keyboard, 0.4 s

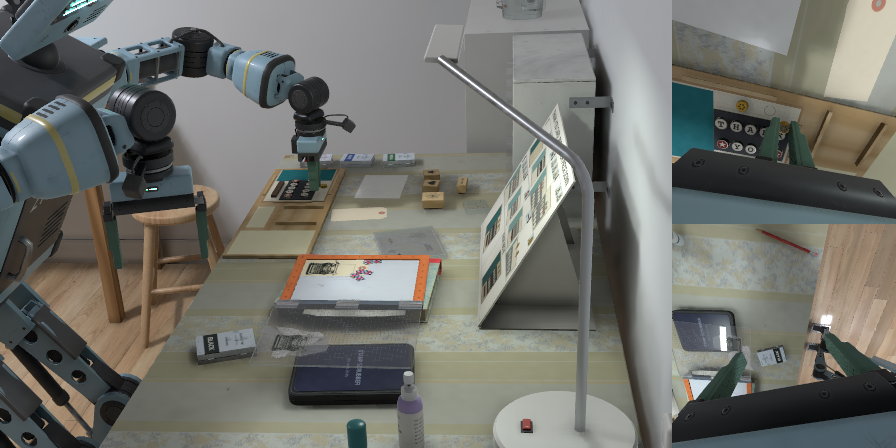R -290 554 1218, -2 100 -2, -98 -2 -18, 110. L -103 765 2011, -1 100 0, -16 0 -99, 14. Base. Camera 808, -3 40 92, 100 7 0

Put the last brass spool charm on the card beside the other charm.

L> d10 f8 w19 x14
